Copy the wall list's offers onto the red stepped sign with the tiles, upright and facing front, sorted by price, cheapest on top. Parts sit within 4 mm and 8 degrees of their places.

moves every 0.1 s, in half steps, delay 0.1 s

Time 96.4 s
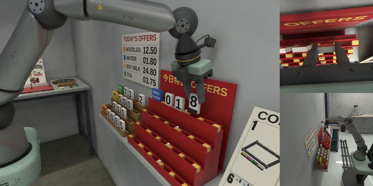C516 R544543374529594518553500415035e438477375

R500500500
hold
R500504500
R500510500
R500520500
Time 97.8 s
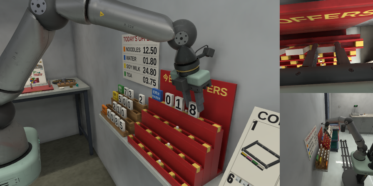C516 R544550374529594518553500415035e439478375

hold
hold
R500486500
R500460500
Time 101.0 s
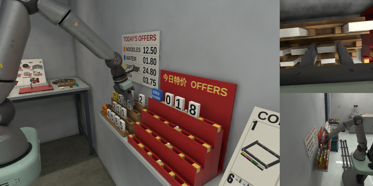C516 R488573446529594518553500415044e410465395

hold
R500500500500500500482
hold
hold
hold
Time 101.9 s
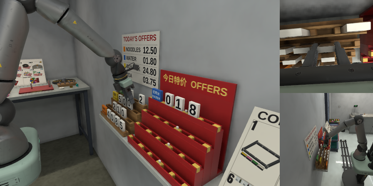C516 R488569446529594518553500415035e408464394

R519422460
R527432438
R533446423
R537460414
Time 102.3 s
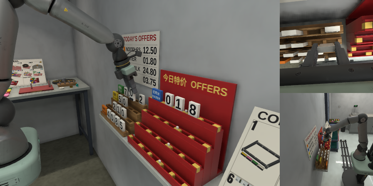C516 R493553436529594518553500415035e403462388

R540468409
R545470411
R545472413
R549474414
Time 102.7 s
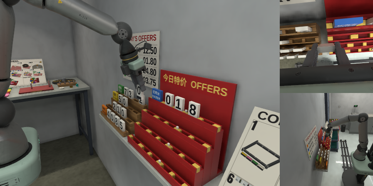C516 R504545414529594518553500415035e403461382

R554474415
R556472419
R559472422
R563472423
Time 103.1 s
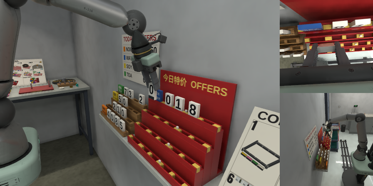C516 R514539398529594518553500415035e408462381

R568474425
R570474428
R573474432
R575476434
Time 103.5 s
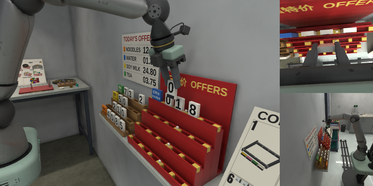C516 R532532379529594518553500415035e425469377

R576482435
R576496437
R571516440
R549542459
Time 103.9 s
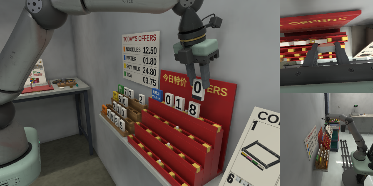C516 R548532365528594518553500415035e443481371

R523558482
R507550495
R502538498
R500520500
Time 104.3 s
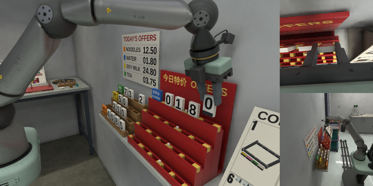C516 R551542363529594518553500415035e446484370

hold
hold
hold
R500508498
R500516498
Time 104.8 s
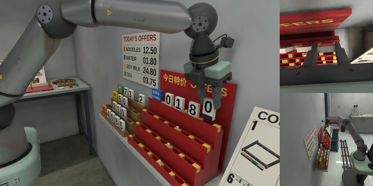C516 R551543363529594518553500415035e446484370

R500522500
R498526500
R500522500
R500516500
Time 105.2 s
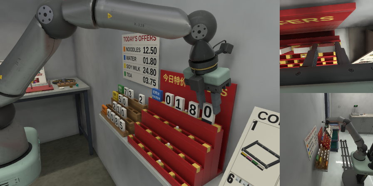C516 R551549363529594518553500415035e446484370

R500508500
hold
R500500500
hold
R500500500500500500510
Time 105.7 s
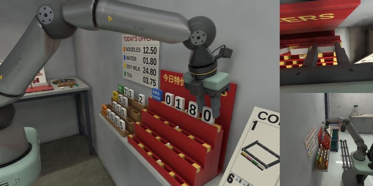C516 R551550363529594518553500415035e446484370

R500500500500500500509
hold
hold
R500496500
R500474500
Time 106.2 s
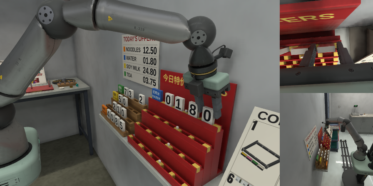C516 R551550363529594518553500415044e446484370

R500446502
R495422507
R487412519
R472430546
